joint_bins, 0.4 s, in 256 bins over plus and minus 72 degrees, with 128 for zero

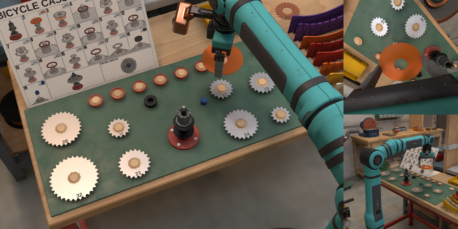R joints -11 -5 96 0 89 -50, 595 106 184, 0 -1 -100, -88 47 -1, 105. Camera -157 408 1143, 53 -11 -84, -24 -97 -2

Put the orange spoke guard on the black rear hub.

111 122 133 128 129 145 221
